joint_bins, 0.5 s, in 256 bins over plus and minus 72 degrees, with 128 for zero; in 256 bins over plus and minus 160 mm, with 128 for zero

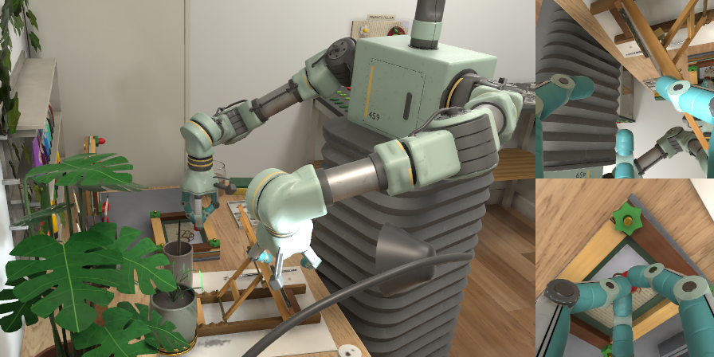R joints 42 38 -44 106 110 -138 105, 462 -247 83, 0 0 -100, 100 -9 0, 3, tips 0 -2 141, 12 4 146, -12 5 146. L joints 99 29 -119 64 -65 106 -26, 506 156 235, -49 -45 -75, 87 -35 -36, 61, tips 0 39 147, 33 -19 146, -33 -19 146. Torso joints 403. Base. Camera 1058 807 763, -55 -72 -42, -81 58 6

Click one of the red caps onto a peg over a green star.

121 125 134 122 116 133 115 32 128 128 128 128 128 128 128 128 128 128 128 128 128 128 128 128 110 128 128 128 128 128 128 128 128 128 128 128 128 128
